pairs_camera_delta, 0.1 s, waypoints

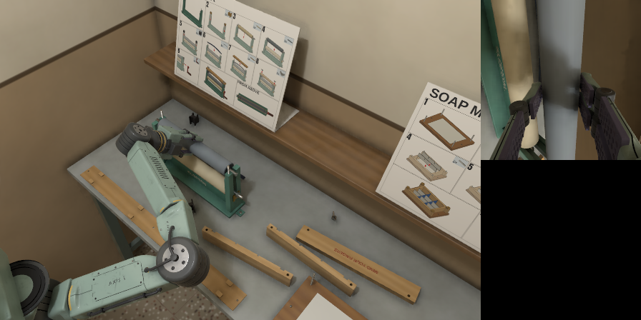R -154 -47 1261, 51 2 86, 44 -87 -24, 44. Base. Camera 1911, -2 -66 -75

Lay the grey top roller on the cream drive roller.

position x=+1 y=+32 z=+36 rotation rx=-0.7 ry=-0.3 rz=+0.1 grip=-9 | base forward=+0 left=+1 turn_left=+0.0
